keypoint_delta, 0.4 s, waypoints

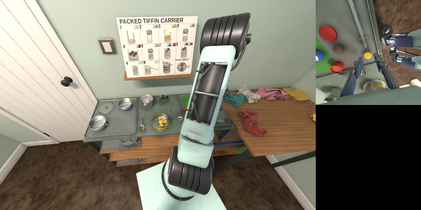R 266 638 425, -21 98 -2, 8 -1 -100, 41. Base. Head -20 48. Camera 688, 0 74 67, 100 0 0

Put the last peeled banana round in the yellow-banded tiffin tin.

R500523499499500503499501503 B500500500
